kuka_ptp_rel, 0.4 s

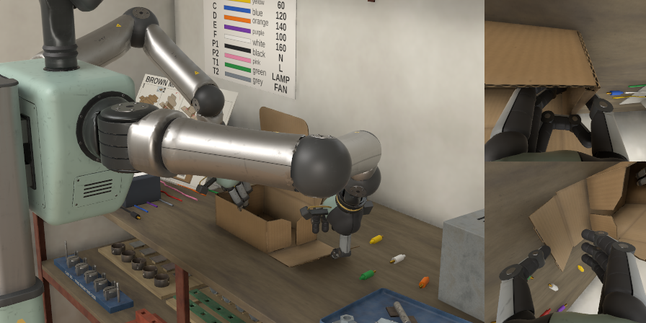R joints 91 69 -102 107 -48 16 61, 535 -244 919, 20 56 -80, 26 76 60, 49, tips 0 -33 144, 23 34 147, 0 34 147, -23 35 146. L joints 111 18 -125 113 -63 -18 91, 549 110 897, 43 10 -90, -1 99 10, 5, tips 0 18 148, 23 -4 142, 0 -4 147, -23 26 82. Torso joints 713. Base. Camera -546 -1418 1591, 56 77 -30, 81 -59 -1

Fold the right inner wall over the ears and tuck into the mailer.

R: PTP_REL {A1 3.37, A2 -3.93, A3 1.03, A4 1.09, A5 -6.80, A6 -2.66, A7 4.55}
R: GRIP(37.8)
R: SET_thumb({thumb_x 0.0, thumb_y -2.8, thumb_z 1.7})
L: PTP_REL {A1 0.06, A2 0.00, A3 0.00, A4 0.32, A5 -0.17, A6 -0.16, A7 0.29}
L: GRIP(0.0)
SET_base({forward 0.0, left 0.2, turn_left 0.07})
